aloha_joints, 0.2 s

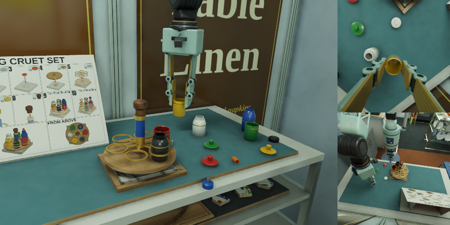R joints 1 48 78 0 53 49, 955 -15 131, 2 0 -100, 77 64 1, 43. Torso joints 161. Camera 174 451 381, 83 -45 -32, -47 -88 3
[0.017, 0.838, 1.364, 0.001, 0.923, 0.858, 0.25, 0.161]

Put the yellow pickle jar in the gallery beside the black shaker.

[-0.015, 0.768, 1.473, 0.006, 0.903, 0.887, 0.24, 0.161]
